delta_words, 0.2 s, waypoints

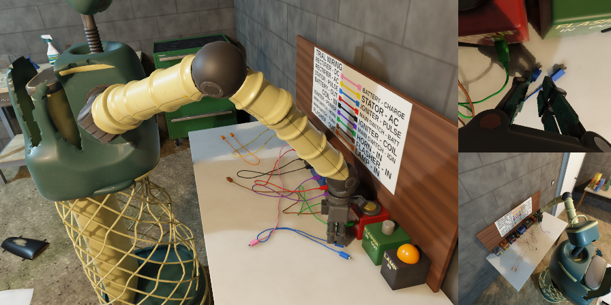R 268 803 789, 0 100 0, -22 0 -97, 23. Base. Camera 850, -4 51 86, 100 9 0

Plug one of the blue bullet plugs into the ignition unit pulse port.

R left 1 down 5 away 3 cw 7 B500500500
